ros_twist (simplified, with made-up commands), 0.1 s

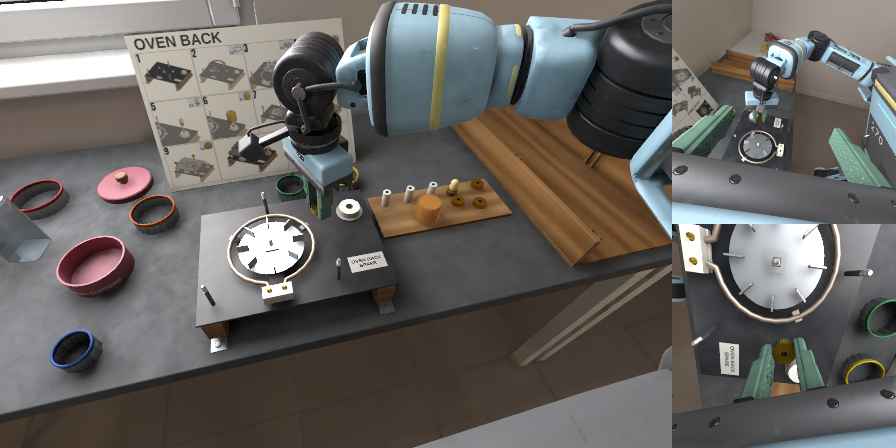R 557 -83 916, 0 0 -100, 94 34 0, 24. L 499 208 1220, 0 -95 -33, -100 0 0, 110. Base. Head -14 49. Camera 198 -20 1284, 64 -16 -75, -25 -97 0

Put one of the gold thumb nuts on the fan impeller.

right_twist: {linear: {x: -0.025, y: 0.134, z: 0.000}, angular: {x: 0.03, y: -0.01, z: 0.71}}
right_gripper: {position: 0.000}
left_twist: {linear: {x: 0.000, y: 0.000, z: 0.000}, angular: {x: 0.00, y: 0.00, z: 0.00}}
left_gripper: {position: 0.110}
cmd_vel: {linear: {x: 0.000, y: 0.000}, angular: {z: 0.00}}
head: {pan: 0.00, tilt: 0.00}
